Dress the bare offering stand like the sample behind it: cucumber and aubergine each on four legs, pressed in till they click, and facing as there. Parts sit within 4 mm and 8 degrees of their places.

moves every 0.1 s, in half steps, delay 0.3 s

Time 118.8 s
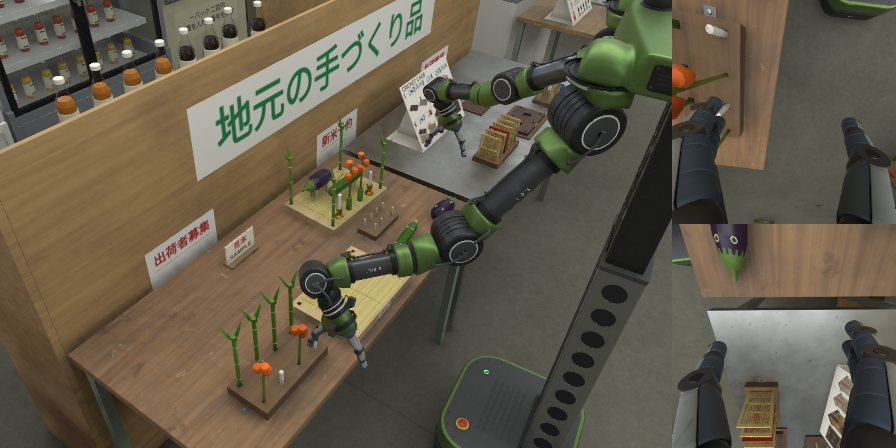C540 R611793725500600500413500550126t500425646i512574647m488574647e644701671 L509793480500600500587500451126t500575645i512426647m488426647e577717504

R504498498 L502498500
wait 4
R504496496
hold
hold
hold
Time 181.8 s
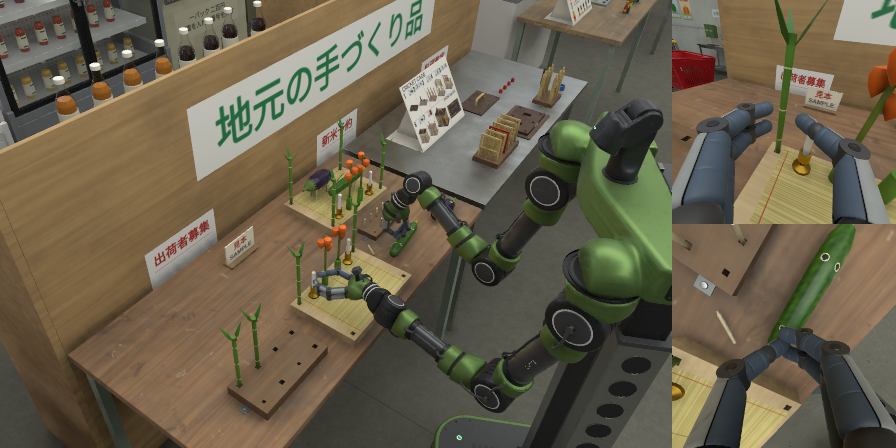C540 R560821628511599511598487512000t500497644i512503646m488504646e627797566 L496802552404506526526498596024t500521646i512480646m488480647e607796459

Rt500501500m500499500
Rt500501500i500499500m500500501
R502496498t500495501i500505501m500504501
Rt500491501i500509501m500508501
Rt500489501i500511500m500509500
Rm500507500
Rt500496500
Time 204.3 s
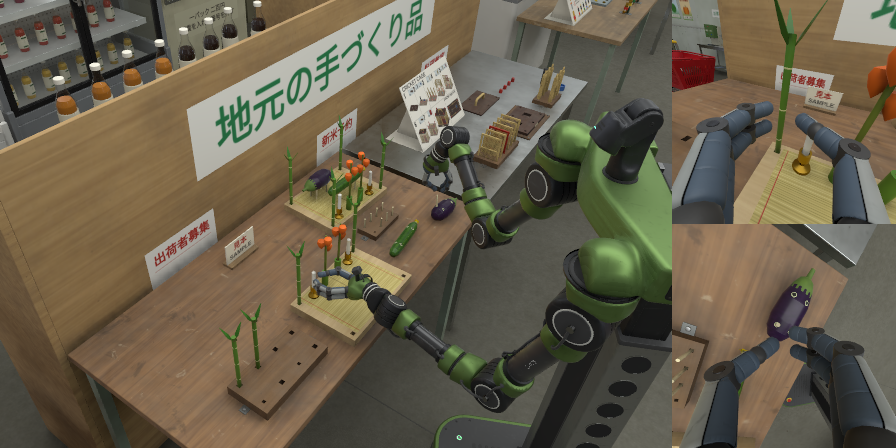C540 R600804675520597511598481491010t500487644i512513646m488513646e630787595 L496802552404506526526498596024t500521646i512480646m488480647e607796459

hold
hold
hold
hold
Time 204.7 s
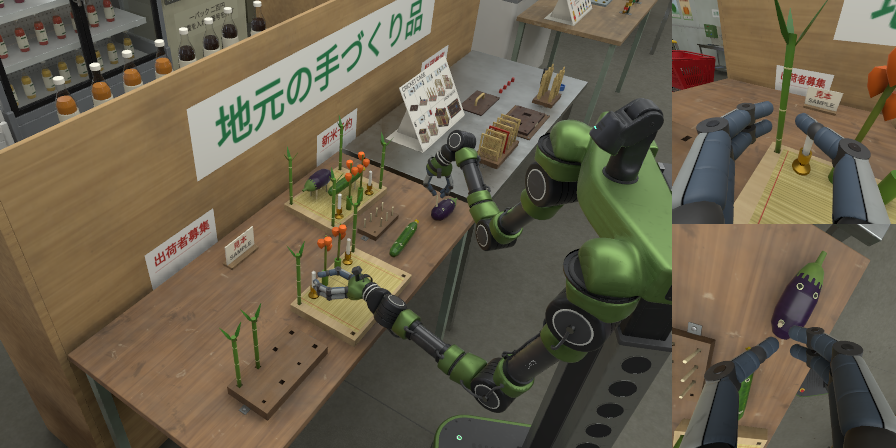C540 R600810675512599506599489487011t500485645i512514647m488514646e632788593 L496802552404506526526498596024t500521646i512480646m488480647e607796459

R502506508500500502500
R503516514
R503528514
R502532508t500504500i500495500m500496500
Rt500505500m500495500
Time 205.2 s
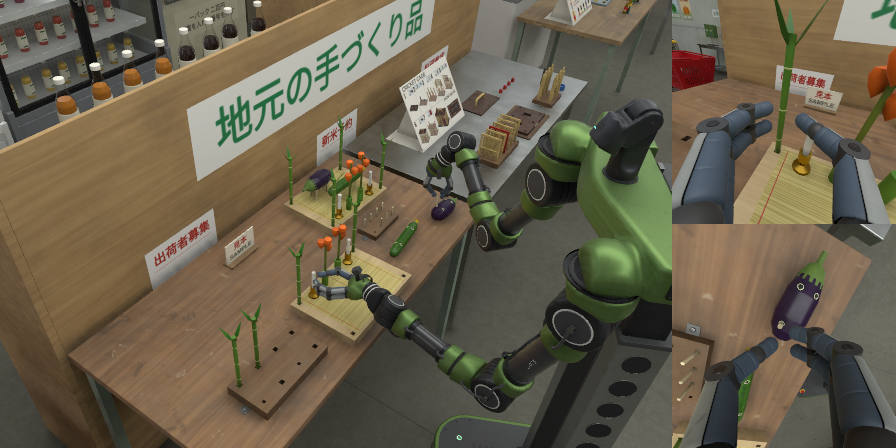C540 R601811675512599506599489487012t500485645i512514647m488514647e633788593 L496802552404506526526498596024t500521646i512480646m488480647e607796459

Ri500495500m500495500
Rt500505500i500494500m500495500
Rt500505500i500494500m500495500
Rt500505500m500495500
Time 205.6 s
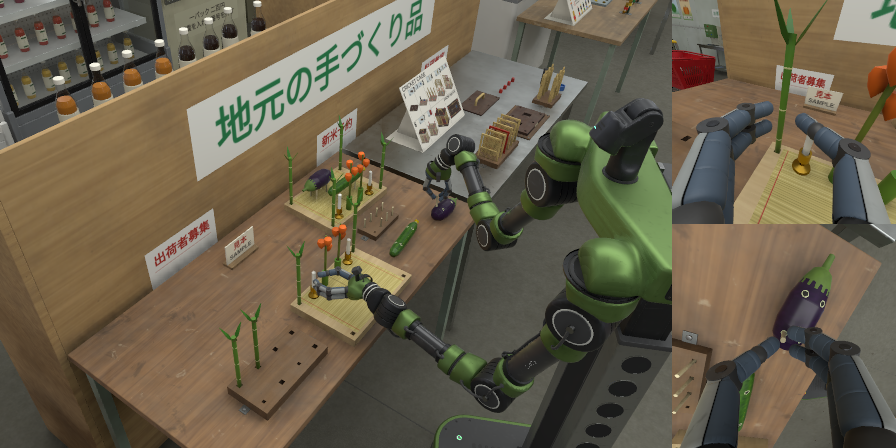C540 R601816677511599506599490487007t500488645i512511647m488511647e633788593 L496802552404506526526498596024t500521646i512480646m488480647e607796459

R502498496t500502499i500497498m500499499
R504500494t500505497i500495497m500498498
R504502490t500507495i500493495m500496497
R506502488t500507496i500493496
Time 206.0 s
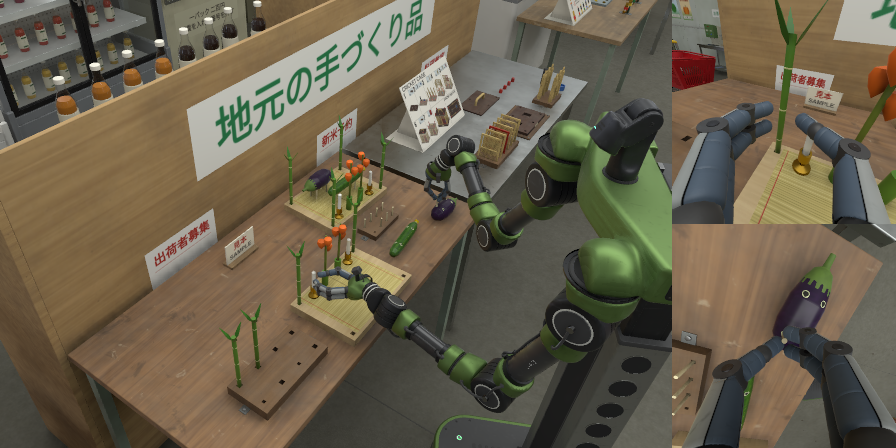C540 R601816677511599506599490487000t500492646i512508648m488506647e633788593 L496802552404506526526498596024t500521646i512480646m488480647e607796459

R506502488i500492497m500496499
R504502490t500506498
R502502494t500503499i500497499m500498499
R502502498t500501500i500501500m500501500
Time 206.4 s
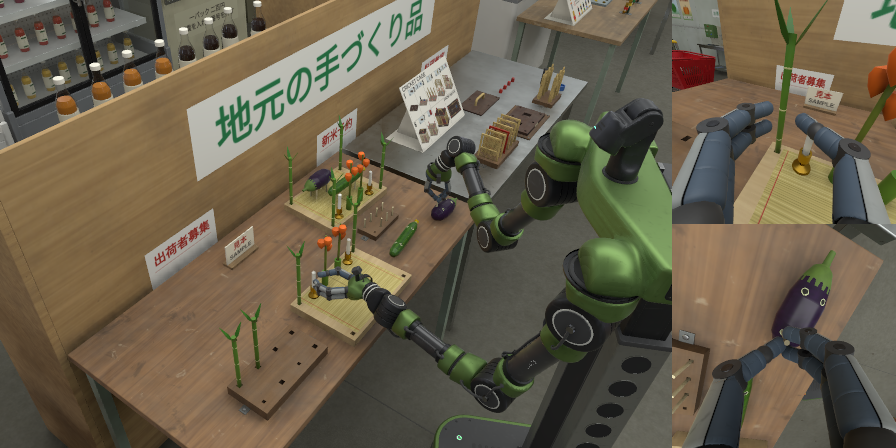C540 R601817676511599506599490487000t500494644i512507646m488503645e633789592 L496802552404506526526498596024t500521646i512480646m488480647e607796459

R502502498t500495501i500507501m500506501
Rt500491502i500510502m500509502
Rm500508501
hold
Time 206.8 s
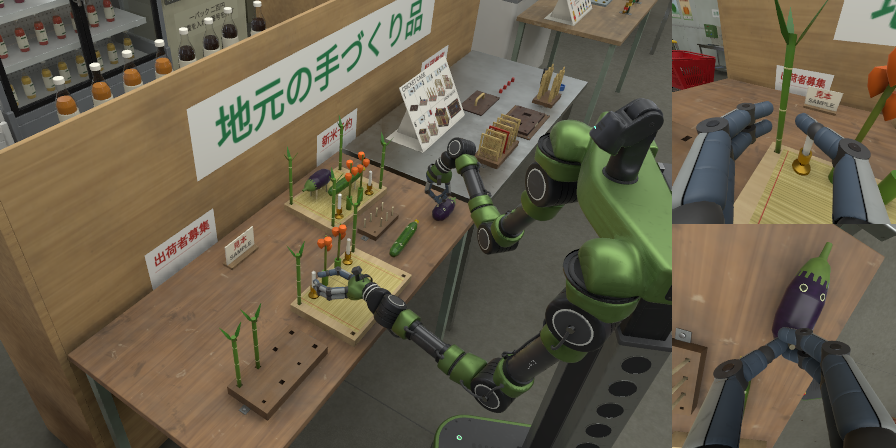C540 R601817675511599506599490487000t500495644i512503645m488504645e633789591 L496802552404506526526498596024t500521646i512480646m488480647e607796459

Rm500502500
Rt500499500
hold
hold
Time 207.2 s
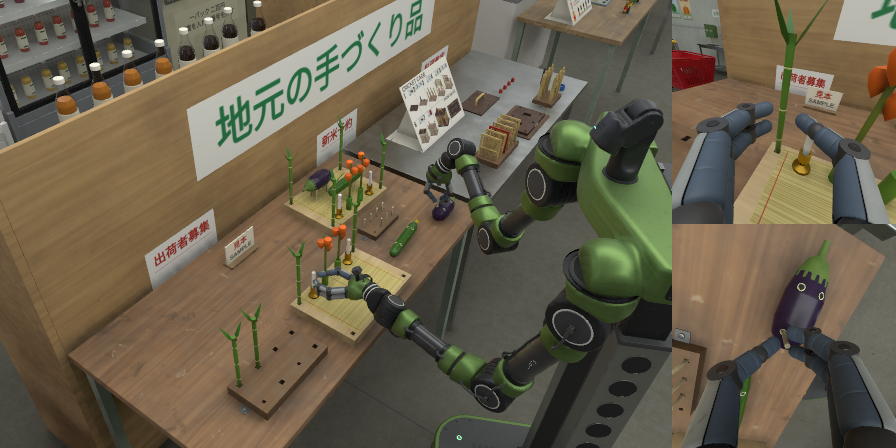C540 R601818675511599506599490487008t500487645i512512647m488512646e634789591 L496802552404506526526498596024t500521646i512480646m488480647e607796459

hold
hold
hold
hold
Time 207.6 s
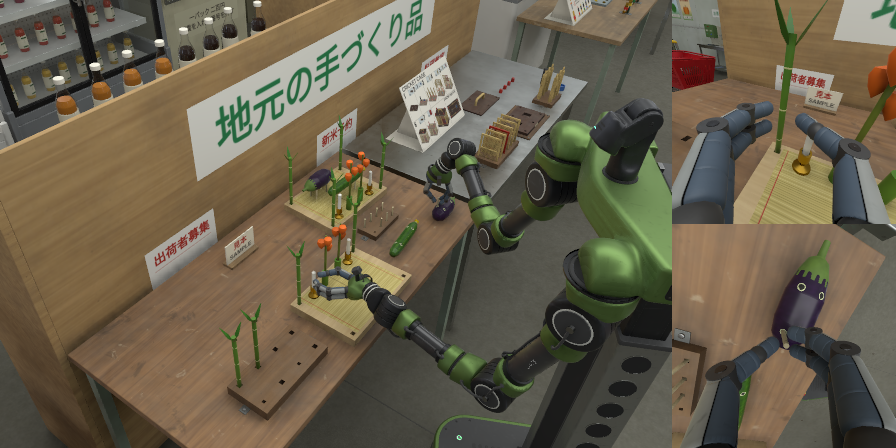C540 R601818675511599506599490487009t500486645i512512647m488513646e634789591 L496802552404506526526498596024t500521646i512480646m488480647e607796459

R502476496
R502458494t500504500i500496500m500496500
R502458494t500505500i500495500m500495500
R502476492t500505500i500495500m500495500
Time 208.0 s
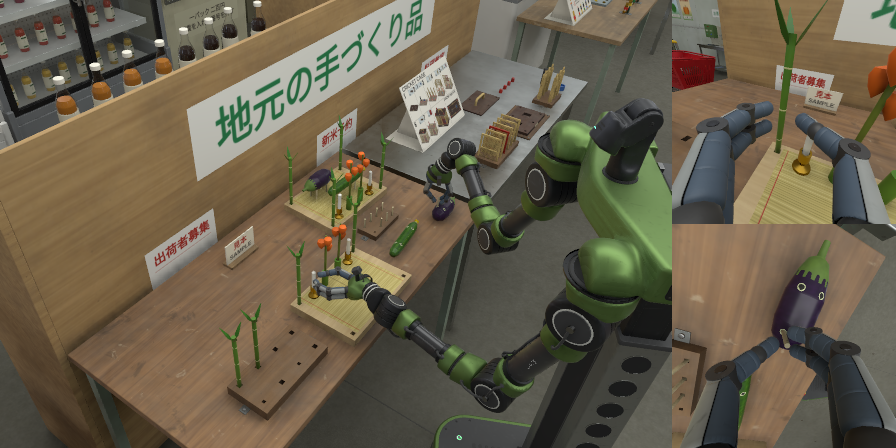C540 R601818675511599506599490487009t500486645i512512647m488513646e634789591 L496802552404506526526498596024t500521646i512480646m488480647e607796459

Rt500505500i500494500m500495500
R502500496t500503500i500498500m500498500
R502502498t500504498i500496498m500497498
R502504498t500510496i500492497m500492497
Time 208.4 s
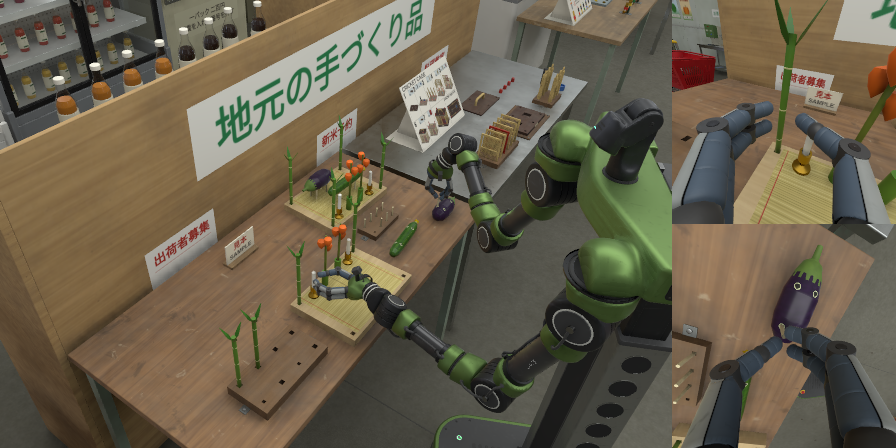C540 R601812675511599506599490487001t500490645i512508647m488509647e633789592 L496802552404506526526498596024t500521646i512480646m488480647e607796459

R502508498t500514493i500488495m500488495
R502512496t500511495i500491496m500491497
R504520494t500503498i500497499m500497499
R504528492t500508496i500494497m500495497
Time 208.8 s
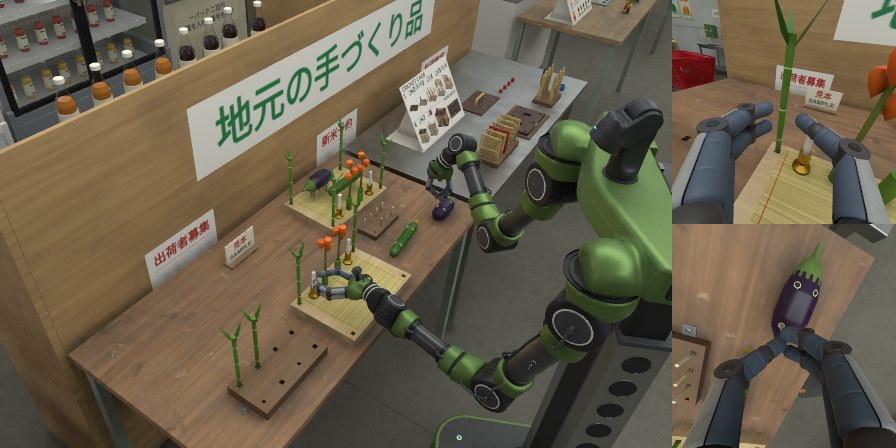C540 R601813674511599506599490487000t500495644i512504646m488505645e633789592 L496802552404506526526498596024t500521646i512480646m488480647e607796459

R504528494t500513493i500491496m500491495
R504526494m500491496
hold
hold
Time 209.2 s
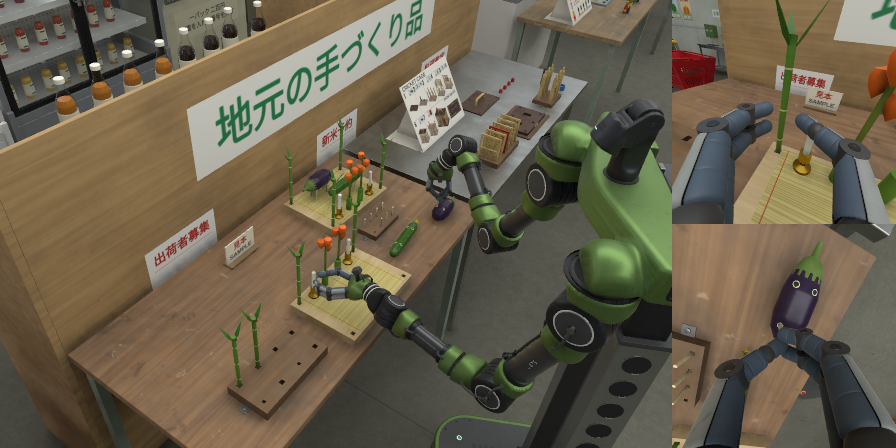C540 R601813674511599507599490487000t500495644i512502644m488503645e633789591 L497802551404506526526498596024t500521646i512480646m488480647e607796459

R504512498
R502502500t500512493m500493496
R502492502t500507496i500496499m500497498
R498482498t500497500i500505502m500506501
R476480489500496500500t500489502i500511502m500511502
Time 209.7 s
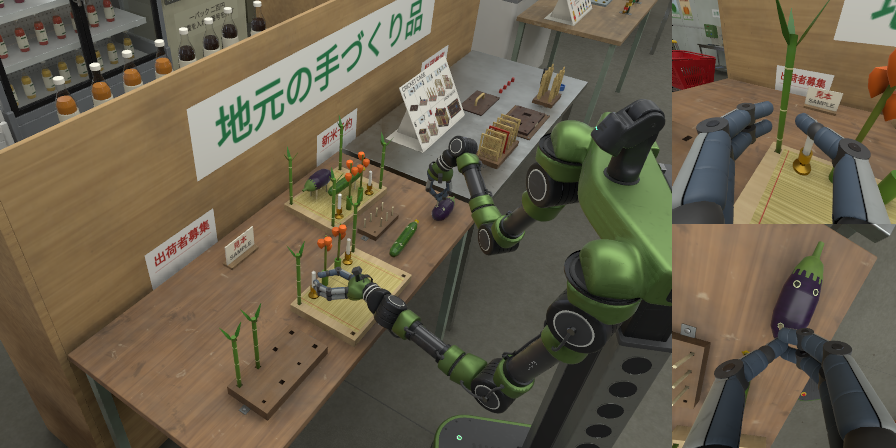C540 R601814674511599508599490487000t500496644i512503644m488501645e634790590 L497802551404506526526498596024t500521646i512480646m488480647e607796459

R447484474500492500500m500511502
R408498457500486500500t500492502i500508501
R376510444500482500500
R356520437500480500500m500501500
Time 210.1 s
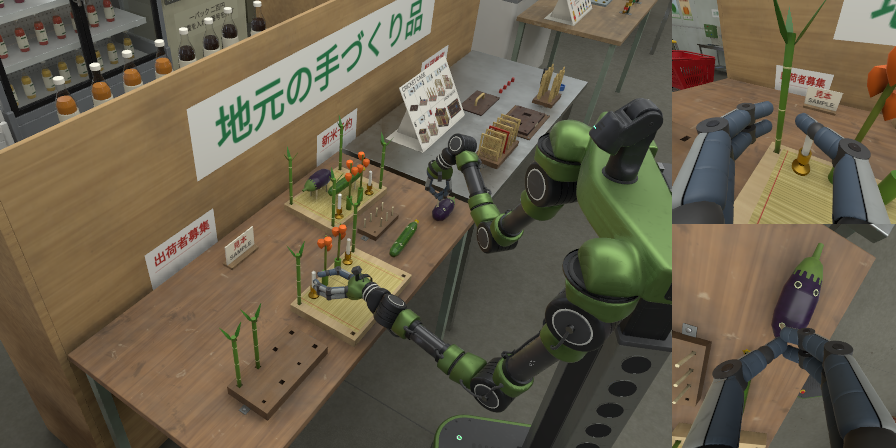C540 R600812674511599506599490487000t500493644i512506645m488506646e633789592 L496802552404506526526498596024t500521646i512480646m488480647e607796459

R348524433500478500500
R345524432500478500500
R350524433500478502500
R370532443500482502500
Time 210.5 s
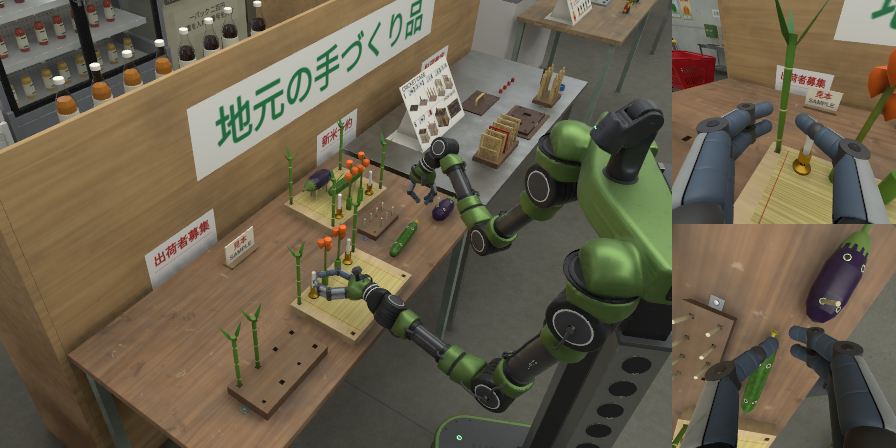C540 R582813667511599508599489496012t500485646i512514646m488514647e626789589 L496802551404506526526498596024t500521646i512480646m488480647e607796459

R400540454500486502500
R441546472
R473546485
R494532494500498502500
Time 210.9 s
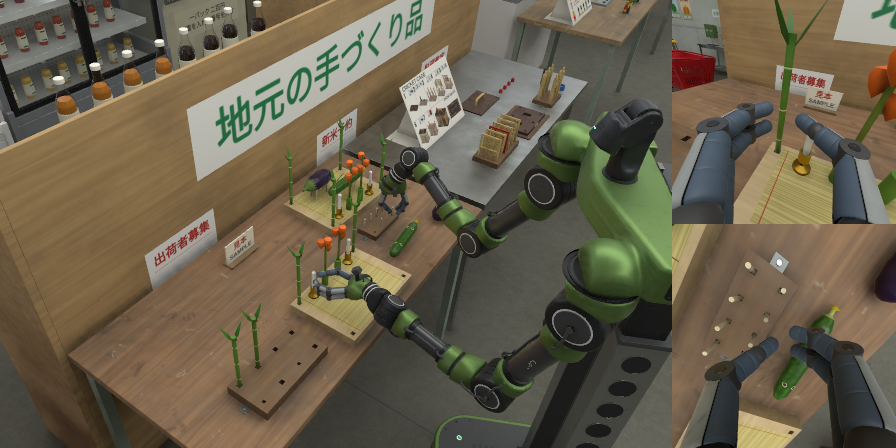C540 R556818656510599509599489509012t500485646i512514646m488514647e617787587 L496802552404506526526498596024t500521646i512480646m488480647e607796459

hold
hold
hold
R502498498
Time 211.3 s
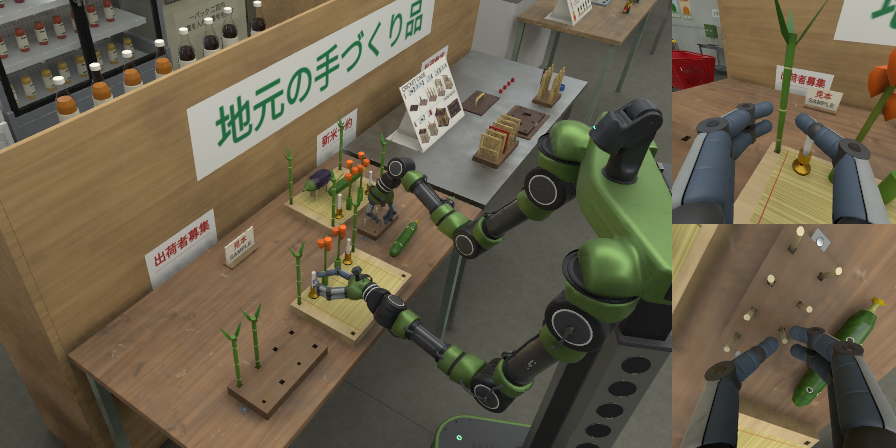C540 R549826653510599509599489512012t500485646i512514646m488514647e614787585 L496802552404506526526498596024t500521646i512480646m488480647e607796459

hold
Rt500505500i500495500m500494500
R504496500
Rt500505500i500495500m500494500
Rt500506500i500495500m500494500
R502496498t500505500i500495500
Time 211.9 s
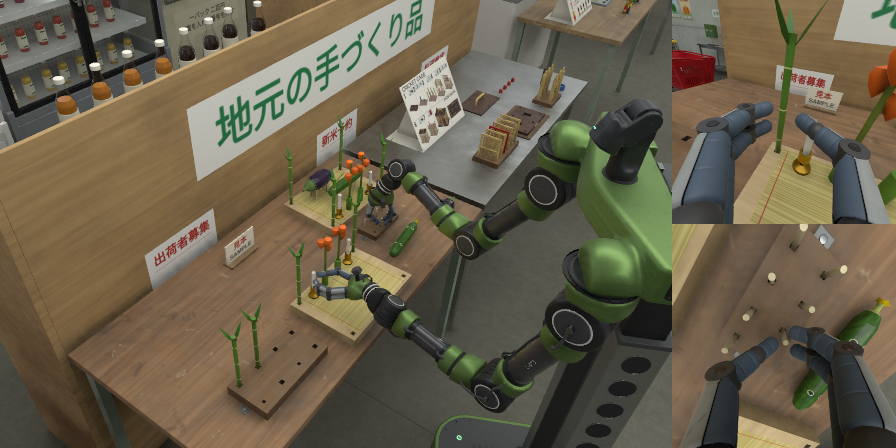C540 R549826653509599509599490513010t500486646i512514647m488513647e615788585 L496802552404506526526498596024t500521646i512480646m488480647e607796459

Rt500502500i500498500
R502484496t500503498i500497498m500498498
R504462494t500506497i500494497m500496498
R517446473t500508495i500493496m500495497
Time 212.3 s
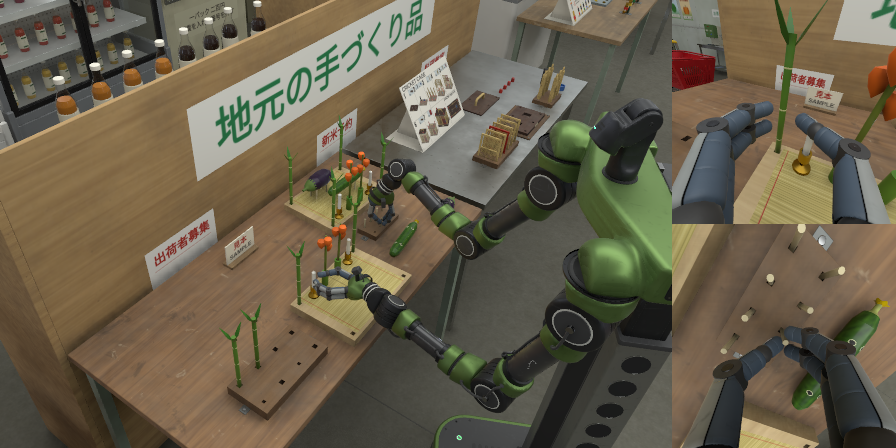C540 R549826653509599509599490513000t500492646i512509647m488506647e615788585 L496802552404506526526498596024t500521646i512480646m488480647e607796459

R540446441t500507496
R561456408t500507497i500492497m500496498
R570464393
R565476402
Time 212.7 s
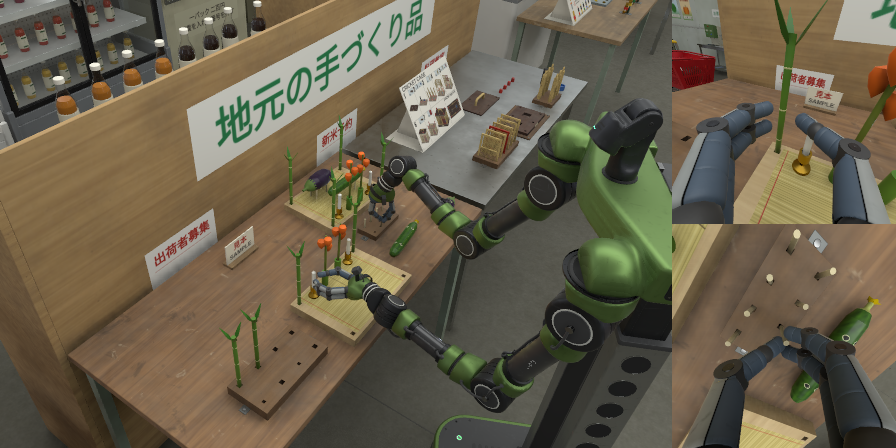C540 R549821652509599509599490513000t500493645i512508647m488503646e615788585 L496802552404506526526498596024t500521646i512480646m488480647e607796459

R551494424
R532506451
R517508475
hold
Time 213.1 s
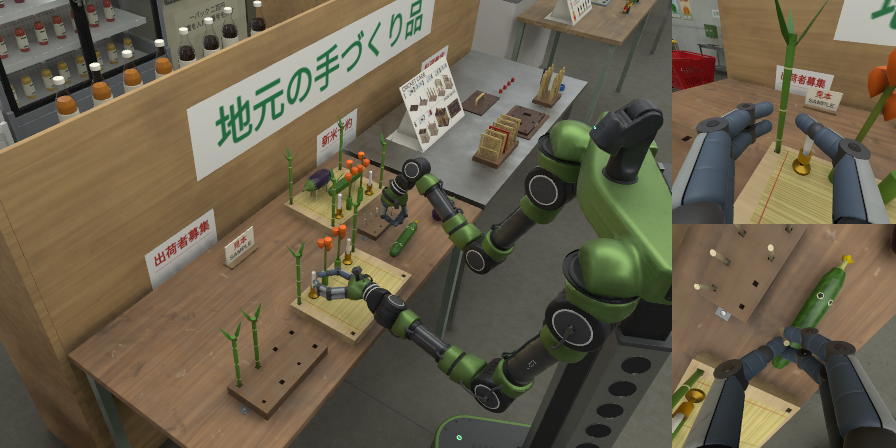C540 R559815637509599510599490513000t500494645i512508647m488502645e623794574 L496802551404506526526498596024t500521646i512480646m488480647e608796459

hold
hold
R492500488502500498500
R483504481502500496500
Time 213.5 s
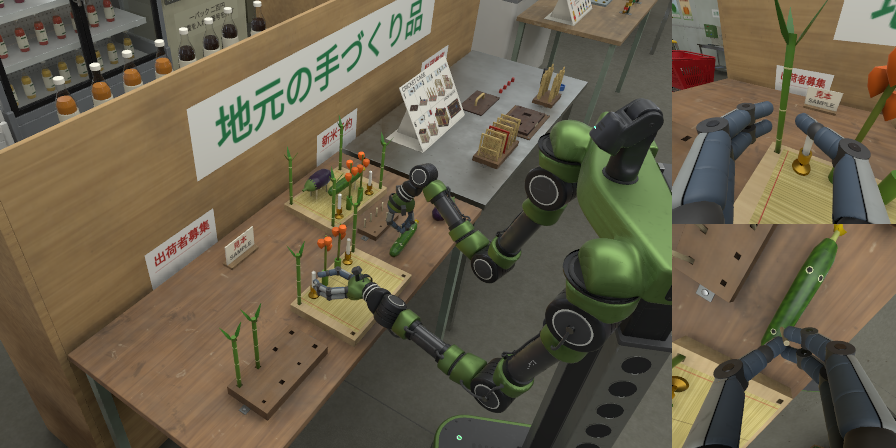C540 R563816631509599509599490513000t500494645i512508647m488502645e627796569 L496802552404506526526498596024t500521646i512480646m488480647e607796459

R481508479
R487508484
R494510492
R500510496
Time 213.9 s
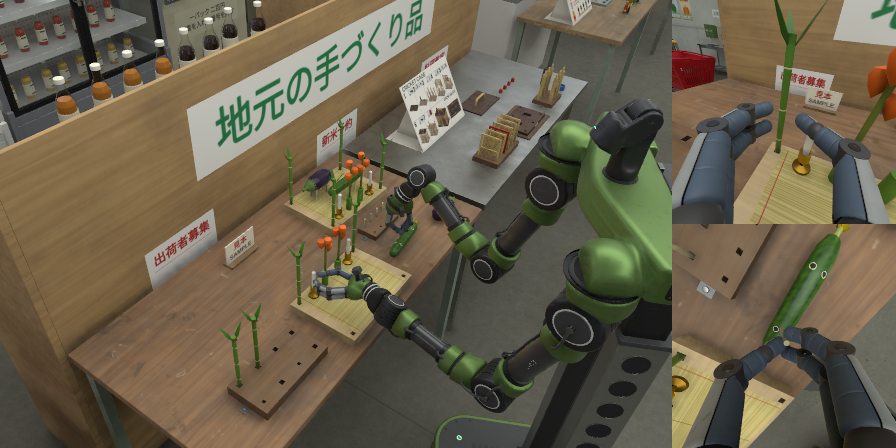C540 R562817629511599510598488513000t500494645i512508647m488502645e626796569 L496802552404506526526498596024t500521646i512480646m488480647e607796459

R502516498
R502518498t500505498i500494497m500497499
R502518498t500502499i500498499m500499499
R502512498t500499500i500501500m500501500
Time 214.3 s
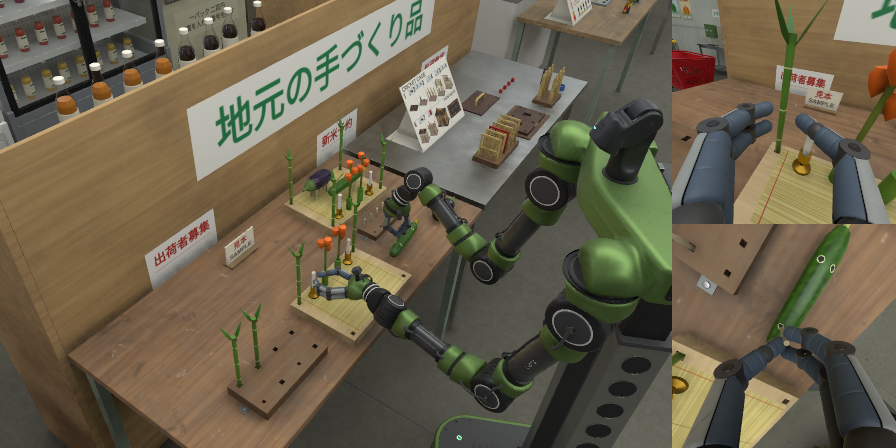C540 R560819628511599510598488513000t500494645i512508647m488502645e626796568 L496802552404506526526498596024t500521646i512480646m488480647e607796459

R502506498t500498500i500502500m500502500
Rt500497500i500503500m500504500
Rt500496500i500504500m500505500
Rt500495500i500504500m500507501
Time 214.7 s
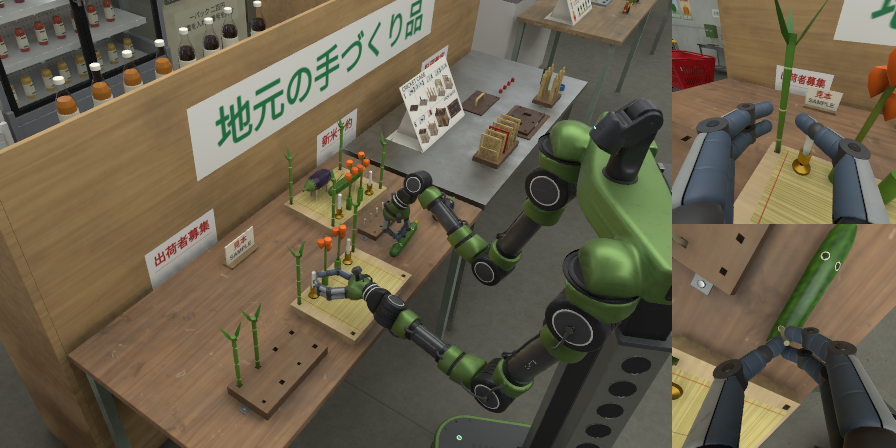C540 R560822628511599510598488513000t500492645i512510647m488503645e627797567 L496802552404506526526498596024t500521646i512480646m488480647e607796459

Ri500501500m500506501
Rm500505501
R502496498
R500478498
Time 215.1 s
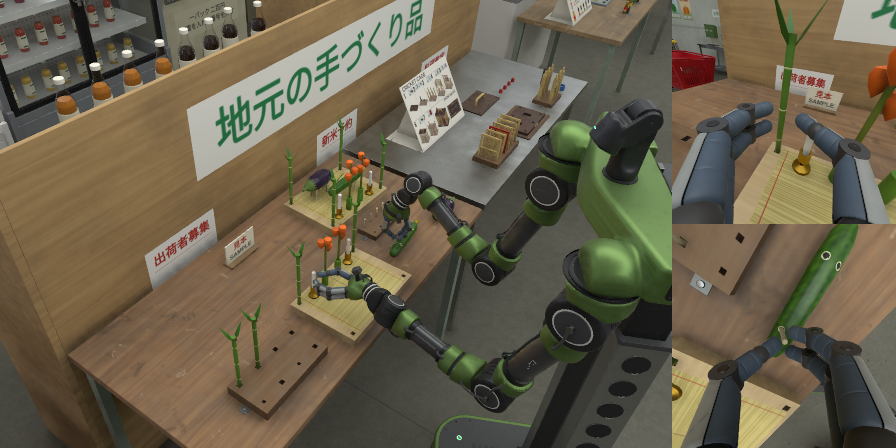C540 R560822628511599510598488513006t500488645i512514647m488509646e627797567 L496802552404506526526498596024t500521646i512480646m488480647e607796459

R500462498t500503500i500496500m500496500
R500464498t500504500i500495500
R500478496i500495500
Rt500504500i500495500m500495500
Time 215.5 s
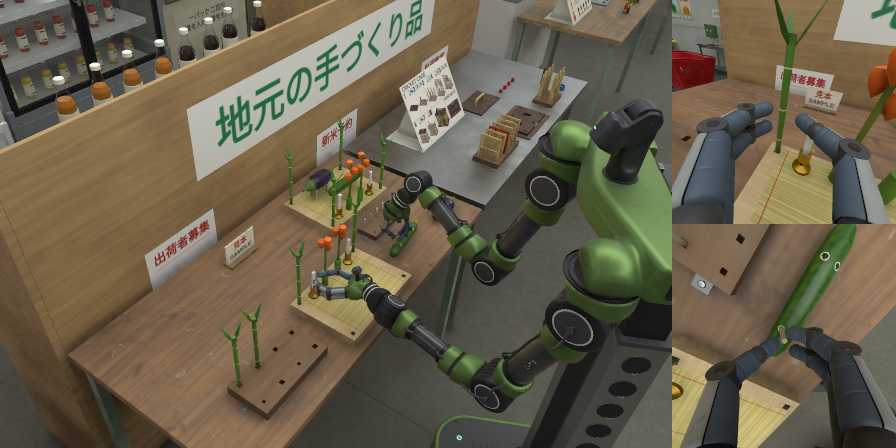C540 R560819628511599510598488513008t500487645i512512647m488512646e626797568 L496802552404506526526498596024t500521646i512480646m488480647e607796459

Rt500504500i500495500
R502500498t500504500m500496500
R502502498t500502499i500497499m500498499
R502504498t500507497i500494497m500494498
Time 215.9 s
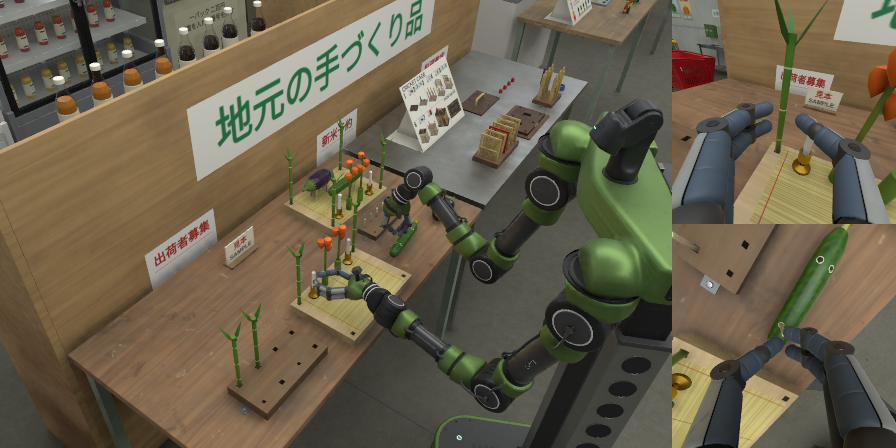C540 R560817628511599510598488513000t500491645i512507647m488507646e625796568 L496802552404506526526498596024t500521646i512480646m488480647e607796459

R502504498t500512494i500489495m500490496
R502508498t500514493i500488495m500489495
R504512498t500507496i500493497m500494497
R506518496t500501500i500499500m500499500
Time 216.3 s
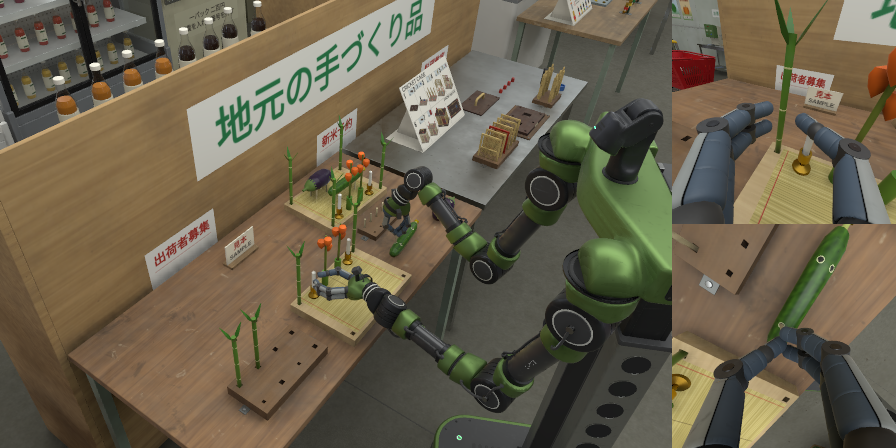C540 R560817628511599510598488513000t500495644i512503646m488504646e626796568 L496802552404506526526498596024t500521646i512480646m488480647e607796459

R508526494t500500501i500500501m500501500
R506526494500500500500t500501500i500501501
Rt500501500i500502502
Rt500506497i500498500m500495498
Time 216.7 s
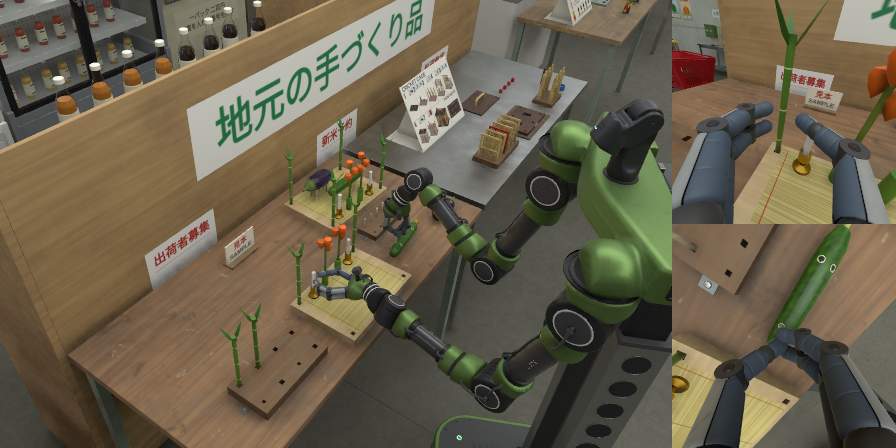C540 R560818628511599510598488513000t500495644i512501644m488503646e626796568 L497802551404506526526498596024t500521646i512480646m488480647e607796459

R504524496t500512494i500493499m500490496
Rt500514493i500492498m500489495
hold
R504516496
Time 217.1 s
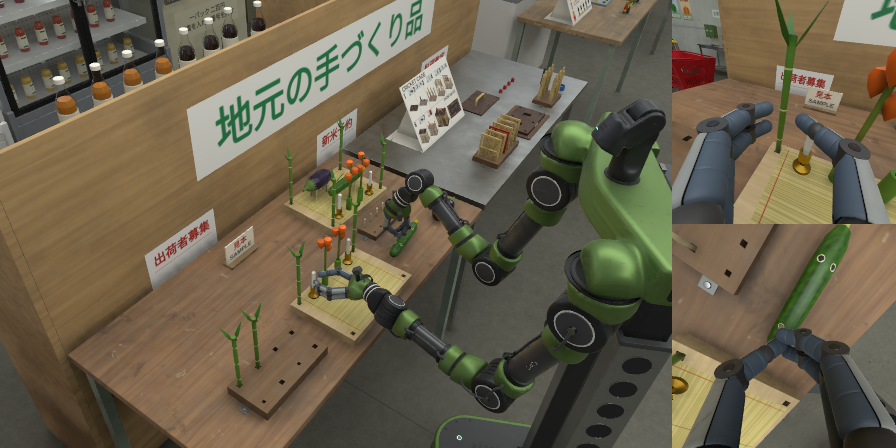C540 R560819628510599512599489512000t500495644i512500643m488503646e627797567 L497802551404506526526498596024t500521646i512480646m488480647e607796459

R502506498
R502494500t500511494i500494498m500494496
R500486500t500502498i500501501m500501499
R500480510t500492501i500510502m500510501
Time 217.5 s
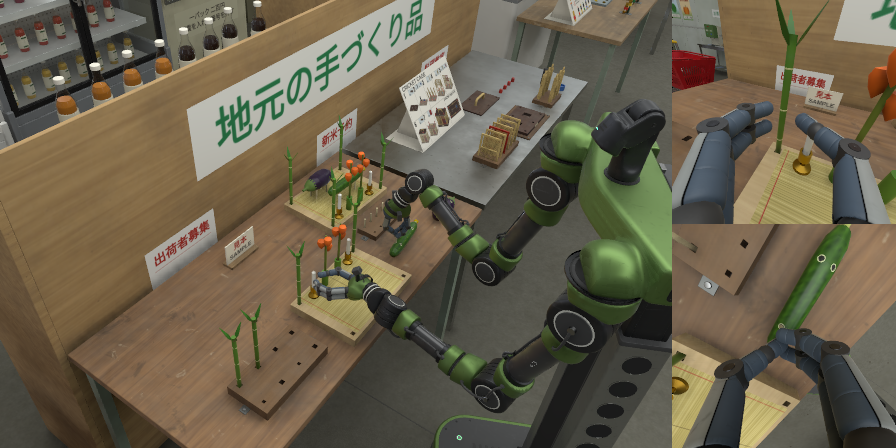C540 R560819628510599512599489512000t500496644i512500643m488501645e627797567 L497802551404506526526498596024t500521646i512480646m488480647e607796459

R497478530t500489502i500512502m500512502
R492484562t500490502
R485498597498500502500
R478508621m500502500
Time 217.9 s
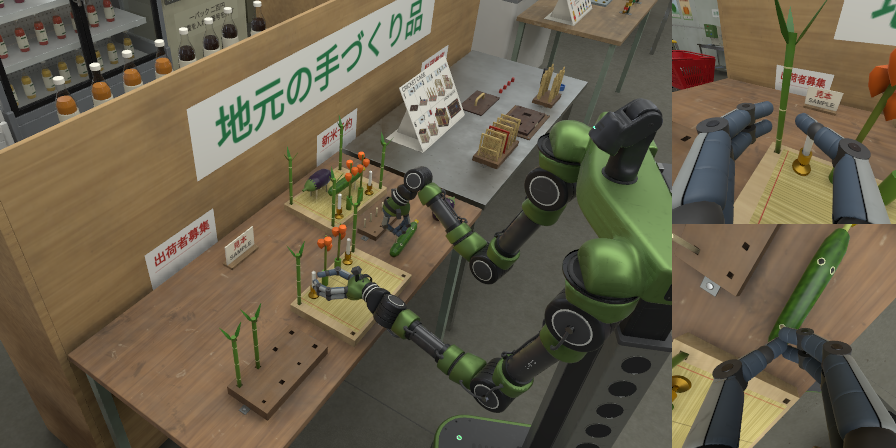C540 R560817629511599510598488513000t500493644i512505645m488506645e626796568 L496802552404506526526498596024t500521646i512480646m488480647e607796459

R477512635
R480518623
R487530595
R492540558
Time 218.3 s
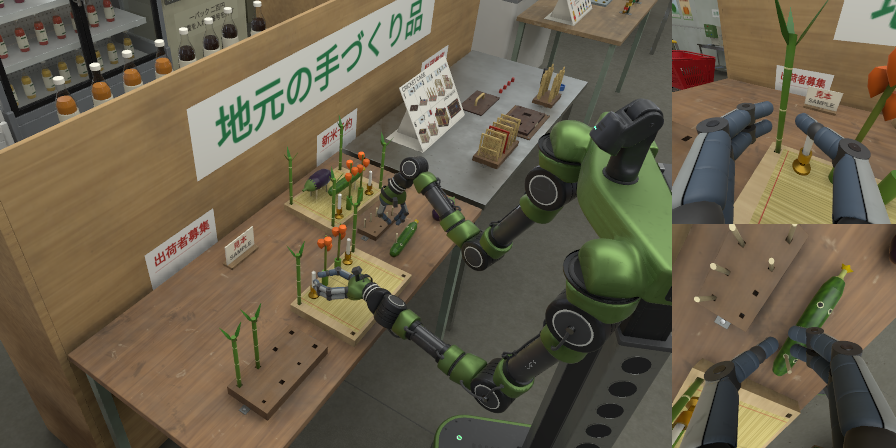C540 R557817645510599509599489513011t500485645i512513647m488514647e620792578 L496802552404506526526498596024t500521646i512480646m488480647e607796459

R497542528
R498534508
R502520500500500502500
hold
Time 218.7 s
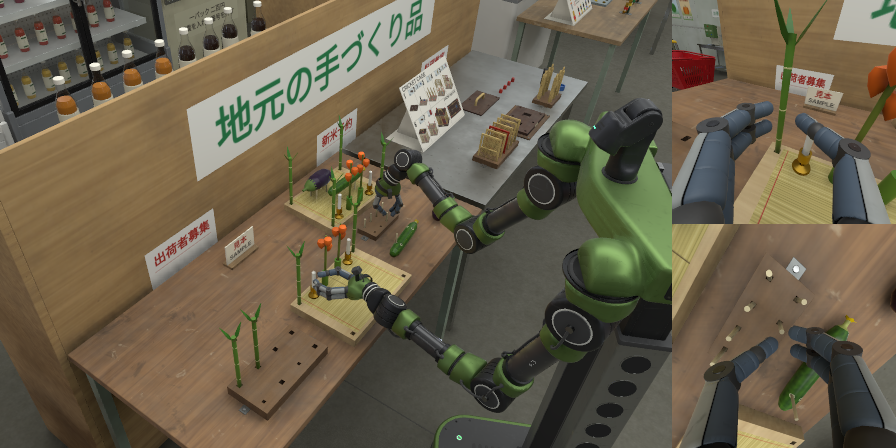C540 R555822661510599509599489513012t500485645i512514647m488514646e615786589 L496802552404506526526498596024t500521646i512480646m488480647e608796459

hold
hold
hold
Rt500505500i500495500m500495500
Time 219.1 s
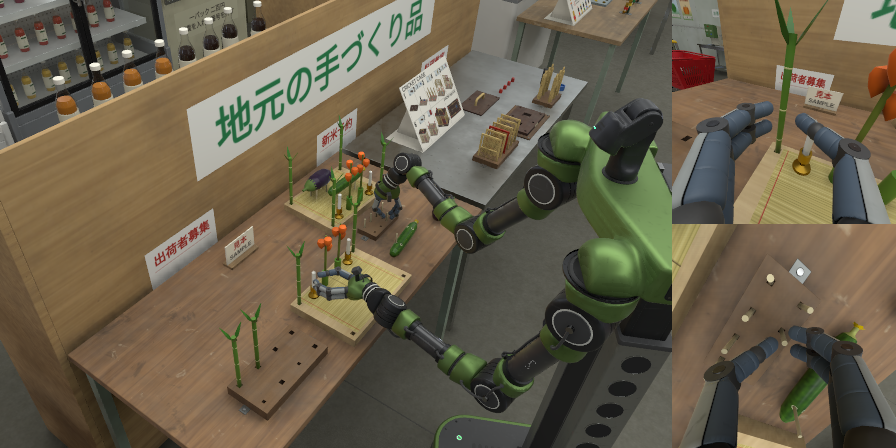C540 R555826661510599509599489513012t500485645i512514647m488514646e616786590 L496802552404506526526498596024t500521646i512480646m488480647e608796459

R500496496
Rt500505500i500495500m500495500
Rt500505500i500495500m500495500
Rt500505500i500495500m500495500
R502494496t500501500i500499500m500499500
R504472492t500503498i500497498m500499499
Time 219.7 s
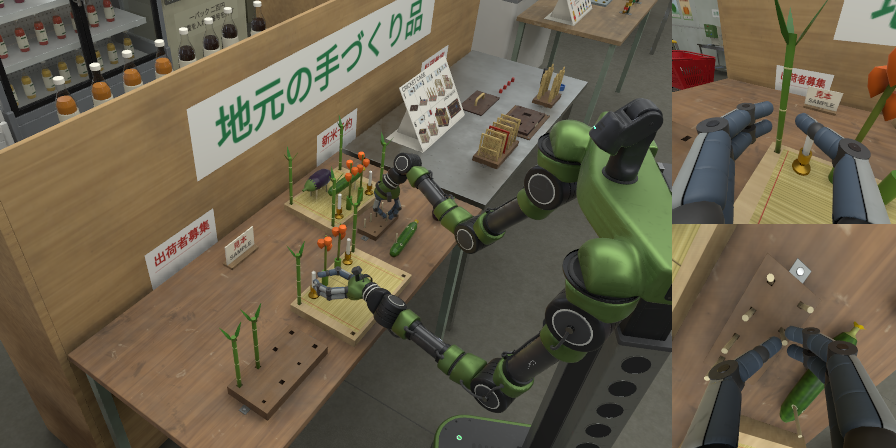C540 R554826661509599509599489513003t500489645i512509647m488510647e616786589 L496802552404506526526498596024t500521646i512480646m488480647e607796459

R509450478t500506497i500494497m500497498
R522442439t500507496i500493496m500496497
R536452395
R545462362t500506497i500492497m500497499
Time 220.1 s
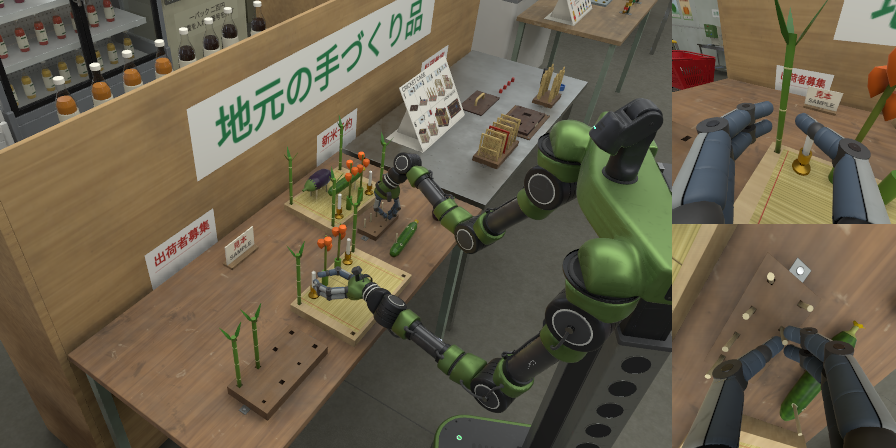C540 R554825661510599509599489513000t500491646i512508647m488506646e616786589 L496802552404506526526498596024t500521646i512480646m488480647e607796459

R547470356
R540484380
R531500413t500505498
R518508451
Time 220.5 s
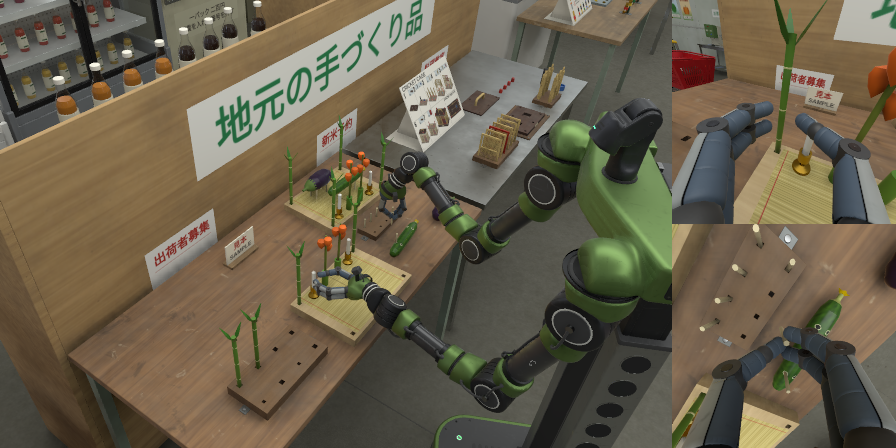C540 R559817647509599509599490513000t500494644i512508646m488504644e620791580 L496802552404506526526498596024t500521646i512480646m488480647e608796459

hold
hold
hold
hold
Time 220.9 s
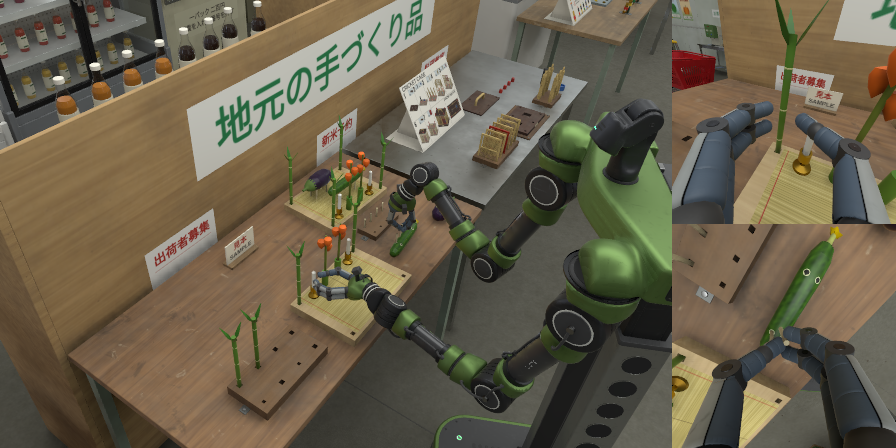C540 R564815630509599509599490513000t500493644i512508647m488503645e627796569 L496802551404506526526498596024t500521646i512480646m488480647e607796459

R501502484504500494500
R503508472506500490500
R503510468
R503510476
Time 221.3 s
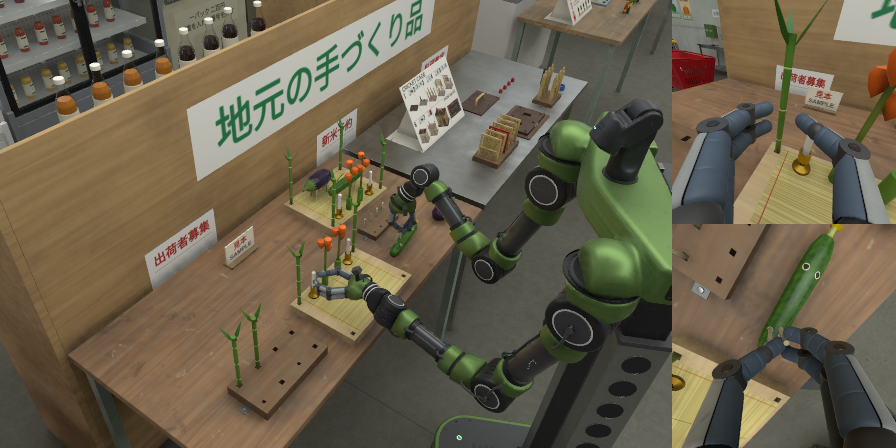C540 R564816630510599509599489513000t500493644i512508647m488503645e627797569 L496802552404506526526498596024t500521646i512480646m488480647e607796459

R501510486
R502512494
R502516498
R502520498t500504498i500493497
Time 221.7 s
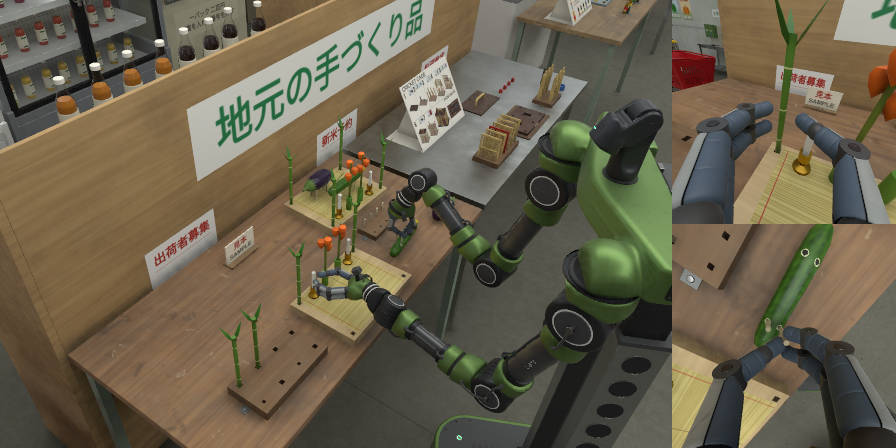C540 R565818626514598511598485512000t500493644i512508647m488503645e628797566 L496802551404506526526498596024t500521646i512480646m488480647e607796459

R502518498t500501500i500498499m500499500
R502512498t500499500i500501500m500501500
Rt500498500i500502500m500503500
Rt500497500i500503500m500504500
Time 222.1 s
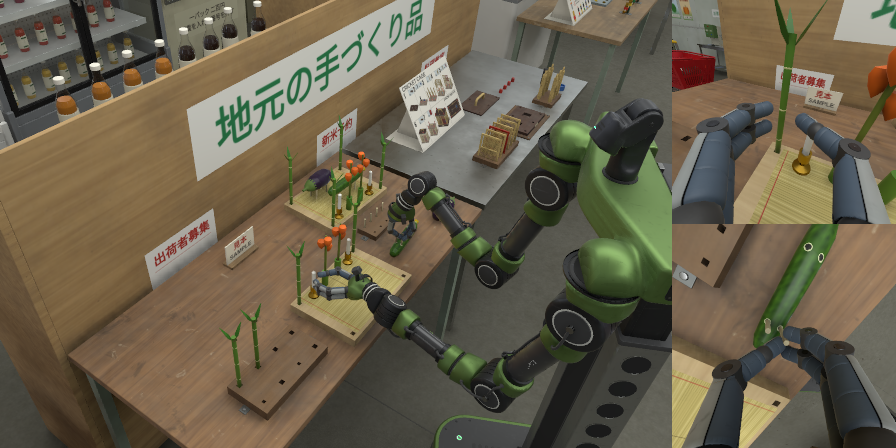C540 R565821625514598511598485512000t500493644i512508647m488503645e629798565 L496802552404506526526498596024t500521646i512480646m488480647e607796459

R502500498t500496500i500503500m500504500
Rt500497500i500503500m500503500
Rm500504501
Rt500498501m500505502
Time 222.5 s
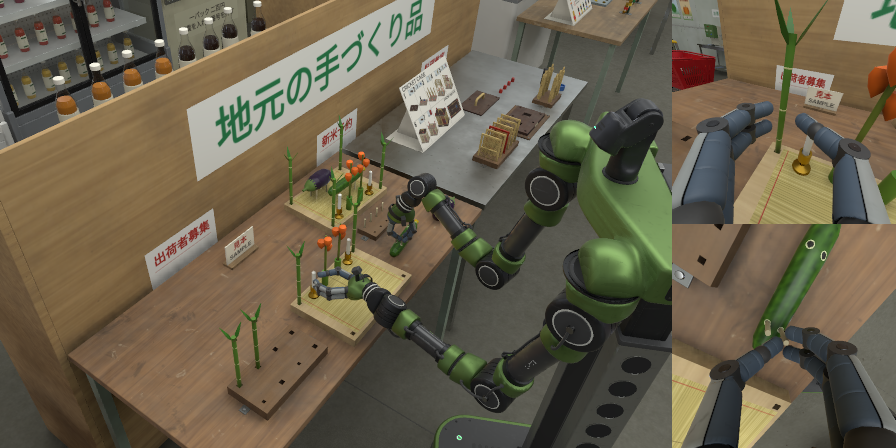C540 R565822625514598511598485512001t500490645i512510647m488506645e630798564 L496802552404506526526498596024t500521646i512480646m488480647e607796459

hold
Rm500503501
Rt500499500
hold
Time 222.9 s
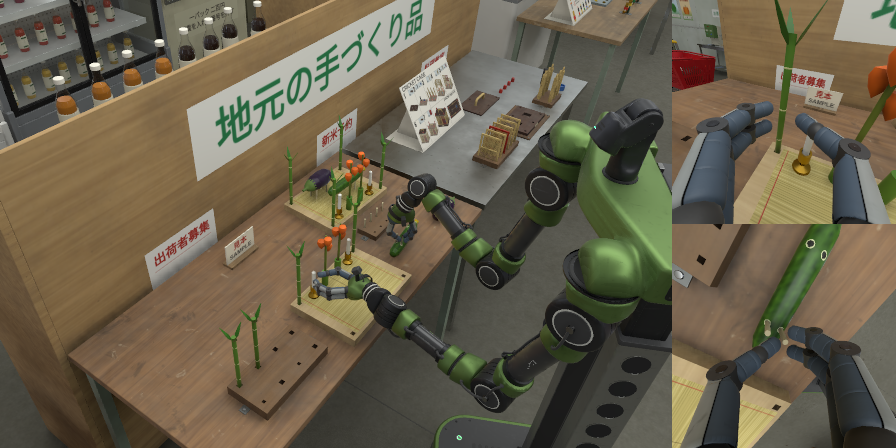C540 R565822625514598511598485512007t500487645i512513647m488510646e630798564 L496802552404506526526498596024t500521646i512480646m488480647e607796459

R500492498m500501500
R500474498
R500460498t500505500i500494500m500495500
R500464498
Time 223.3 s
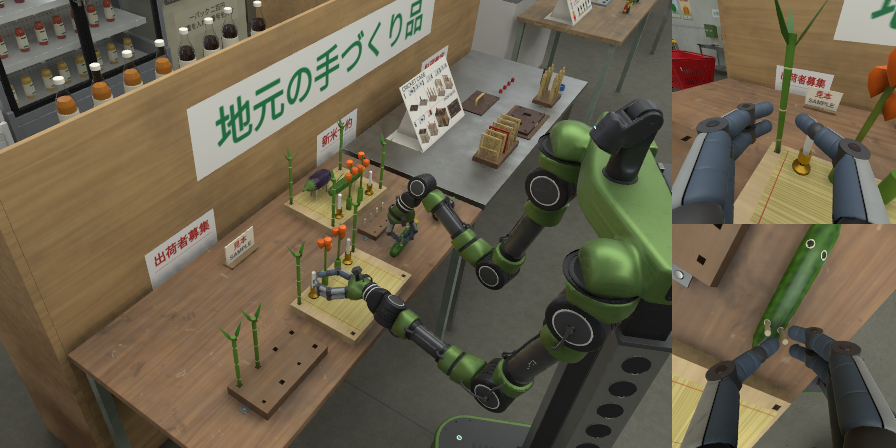C540 R565822625514598511598485512009t500486645i512513647m488512647e630798564 L496802552404506526526498596024t500521646i512480646m488480647e607796459

R500480498i500494500m500495500
Rt500505500i500495499m500495500
Rt500501499i500498499m500499499
R502500498t500506498i500495498m500495498
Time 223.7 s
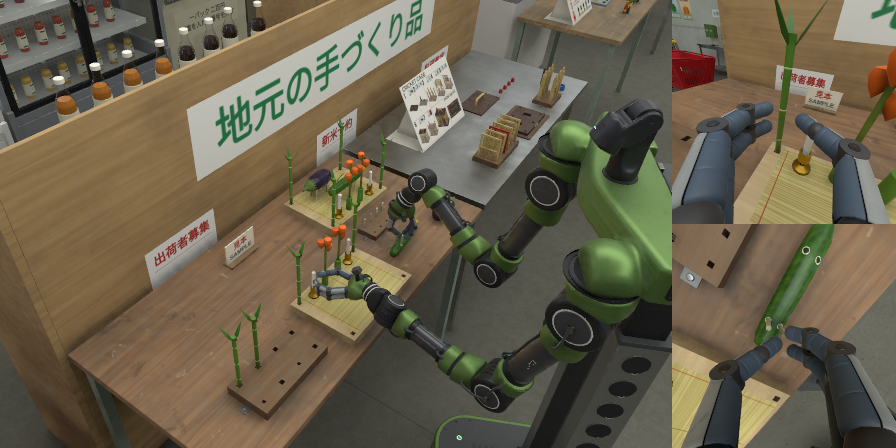C540 R564817625514598511598485512001t500490645i512509647m488509647e628797565 L496802552404506526526498596024t500521646i512480646m488480647e607796459

R502502498t500511495i500491496m500491496
Rt500514493i500488495m500488495
R502504496t500509496i500492497m500493497
R502508496t500501500i500498500m500499500
